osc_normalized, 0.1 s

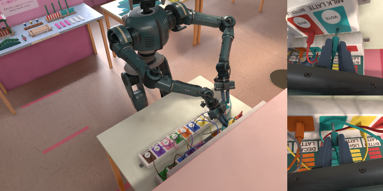R 655 39 87, 58 21 -79, -34 94 0, 13. L 547 172 86, 53 -30 -79, 52 85 2, 13. Base. Camera 1120 -735 1119, -63 37 -68, 58 81 -9

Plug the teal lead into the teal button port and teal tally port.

[0.000, 0.000, -0.037, 0.000, 0.000, 0.000, 1.00, -0.008, 0.003, -0.037, 0.000, 0.000, 0.000, 1.00, 0.000, 0.000, 0.000]
